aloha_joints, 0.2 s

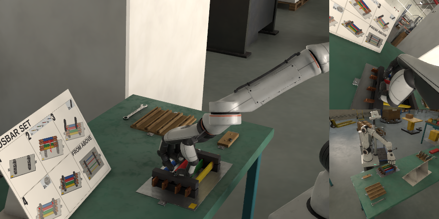R joints -56 -3 125 -63 51 72, 423 349 923, 6 -1 -100, 100 5 6, 3, tips 25 49 154, 26 84 157, 9 62 105, -14 57 93, -30 56 84. Torso joints 413. Base. Camera -545 1387 1772, 64 -65 -41, -70 -72 4
[-0.982, -0.058, 2.183, -1.098, 0.890, 1.264, 0.02, 0.025, 0.049, 0.154, 0.026, 0.084, 0.157, 0.009, 0.062, 0.105, -0.014, 0.057, 0.093, -0.030, 0.056, 0.084, 0.413, 0.000, 0.000, 0.000]

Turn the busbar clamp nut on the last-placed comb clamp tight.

[-0.912, -0.117, 2.247, -0.995, 0.661, 1.097, 0.02, 0.024, 0.049, 0.154, 0.026, 0.084, 0.157, 0.009, 0.062, 0.105, -0.014, 0.058, 0.093, -0.030, 0.056, 0.084, 0.413, 0.000, 0.000, 0.000]
